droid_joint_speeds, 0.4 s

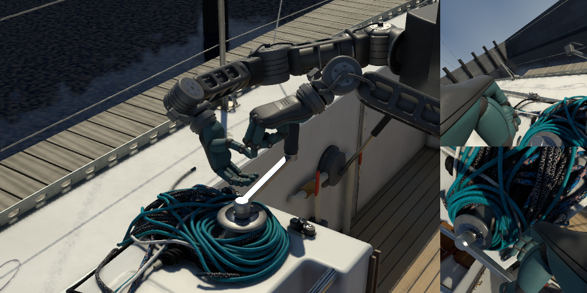R joints 85 27 -75 46 128 -90 97, 655 -100 346, -24 97 -5, 3 -4 -100, 49, tips 16 14 124, 21 78 125, 4 78 125, -13 79 122. L joints 91 18 -69 74 55 -62 39, 714 -11 441, 29 -19 -94, -89 30 -33, 0, tips 21 -44 80, 18 -46 124, 6 -44 74, -10 -40 66. Torso joints 271. Base. Camera 1471 832 1056, -55 -69 -47, -78 63 -2

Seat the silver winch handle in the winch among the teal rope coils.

[0.22, -0.13, 0.07, -0.60, -0.06, -0.44, -0.21, 0.48, 0.000, 0.003, 0.000, 0.000, 0.000, 0.000, 0.000, 0.000, 0.000, 0.000, 0.000, 0.000, 0.08, 0.08, 0.06, 0.16, 0.07, -0.16, 0.04, 1.00, 0.000, 0.000, 0.000, 0.000, 0.000, 0.000, 0.000, 0.000, 0.000, 0.000, 0.000, 0.000, 0.002, 0.000, 0.000, 0.000]
